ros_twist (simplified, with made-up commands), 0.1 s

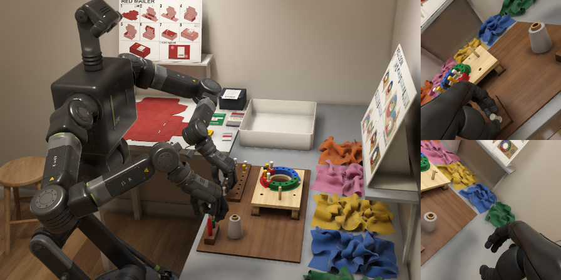R 456 -351 210, 0 0 -100, 98 18 0, 30, tips 15 24 124, 23 69 126, 6 69 125, -10 40 66, -21 39 59. L 410 31 54, 0 0 -100, -99 13 0, 10, tips 15 -34 124, 23 -60 126, 7 -59 126, -10 -40 66, -21 -39 60. Base. Camera 767 -1459 1039, -23 86 -46, 97 23 -5

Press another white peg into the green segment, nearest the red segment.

right_twist: {linear: {x: 0.000, y: 0.000, z: 0.000}, angular: {x: 0.00, y: 0.00, z: 0.00}}
right_gripper: {position: 0.029}
right_thumb: {thumb_x: 0.000, thumb_y: 0.000, thumb_z: 0.000}
right_index: {index_x: 0.000, index_y: 0.000, index_z: 0.000}
right_middle: {middle_x: 0.000, middle_y: 0.000, middle_z: 0.000}
right_ring: {ring_x: 0.000, ring_y: 0.000, ring_z: 0.000}
right_little: {little_x: 0.000, little_y: 0.000, little_z: 0.000}
left_twist: {linear: {x: 0.003, y: 0.000, z: 0.005}, angular: {x: 0.00, y: 0.00, z: 0.00}}
left_gripper: {position: 0.002}
left_thumb: {thumb_x: 0.000, thumb_y: -0.021, thumb_z: 0.000}
left_index: {index_x: 0.000, index_y: 0.021, index_z: 0.004}
left_middle: {middle_x: 0.000, middle_y: 0.021, middle_z: 0.004}
left_ring: {ring_x: 0.000, ring_y: 0.000, ring_z: 0.000}
left_little: {little_x: 0.000, little_y: 0.000, little_z: 0.000}
cmd_vel: {linear: {x: 0.000, y: 0.000}, angular: {z: 0.00}}
